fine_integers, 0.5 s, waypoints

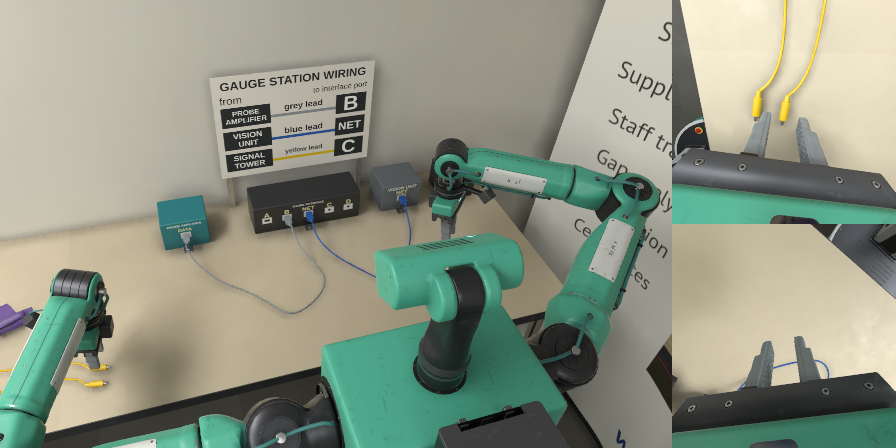R 498 -258 1013, -10 -10 -99, -72 69 0, 26. L 441 563 913, 1 9 -100, 99 -15 0, 32. Base. Camera -353 315 1927, 70 -24 -67, -29 -96 3
49810,-25848,101342,11775,-27627,830,2599,44085,56275,91251,-23418,-20030,-1013,3196,0,0,0

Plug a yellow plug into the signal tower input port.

49799,-25853,101353,11777,-27633,813,2599,44016,55051,87829,-23346,-19972,-1115,2496,16,6,-6
